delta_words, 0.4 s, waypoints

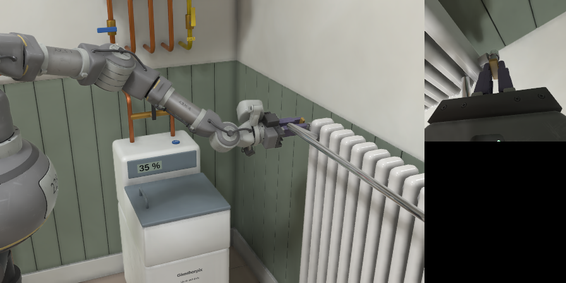R 237 494 1268, 93 0 36, -34 -35 87, 16. Camera 1386, 0 39 92, 100 1 0

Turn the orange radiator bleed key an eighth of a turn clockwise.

R right 1 down 2 near 3 tipaway 17 tipleft 6 close 16
